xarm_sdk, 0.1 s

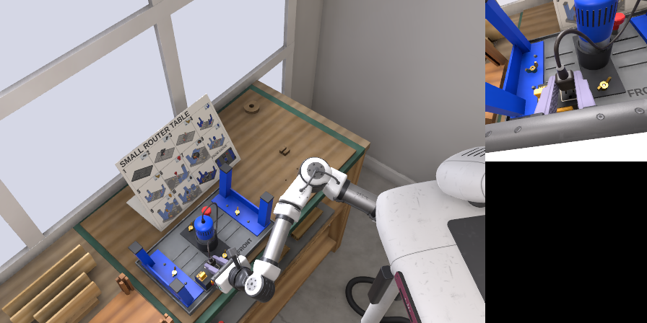R 324 614 102, 66 56 -49, 64 -77 -1, 25. Base. Camera -319 561 1392, 62 -6 -78, -14 -99 -4
arm.set_servo_cartesian([323.9, 614.4, 102.0, -179.4, -60.4, 39.5])
arm.set_gripper_position(192)
base.move(0.0, 0.0, 0.0)

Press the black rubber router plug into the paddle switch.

arm.set_servo_cartesian([321.8, 611.1, 100.6, -180.1, -60.0, 40.0])
arm.set_gripper_position(0)
base.move(0.1, 0.0, 0.0)
